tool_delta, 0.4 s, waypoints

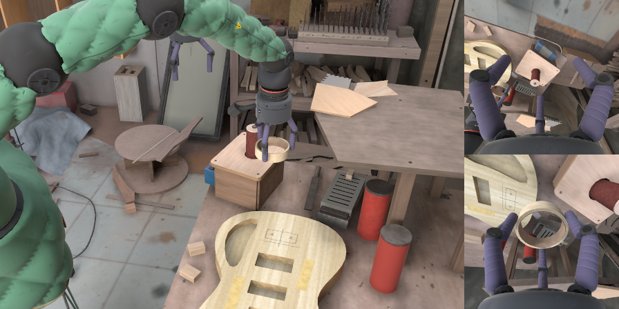R 100 572 925, 2 100 4, -57 -2 82, 83. L -116 440 1088, 0 100 0, -57 0 82, 102. Camera 812, 0 54 84, 100 0 0

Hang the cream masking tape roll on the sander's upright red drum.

R448634492500500500495 L500501500500500500500
